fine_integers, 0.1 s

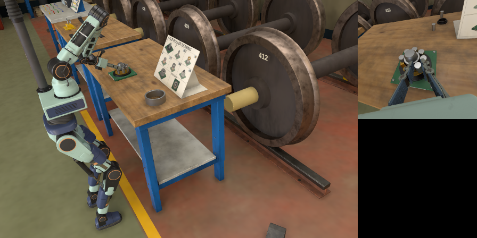R 420 339 930, 77 29 -57, 36 -93 1, 23. Base. Camera -61 -1634 1730, 35 76 -55, 87 -48 -9
42002,33892,93014,-26014,-4825,-13689,2284,0,0,0

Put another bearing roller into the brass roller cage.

42004,33892,92922,-26011,-4826,-13682,3784,-6,-19,1
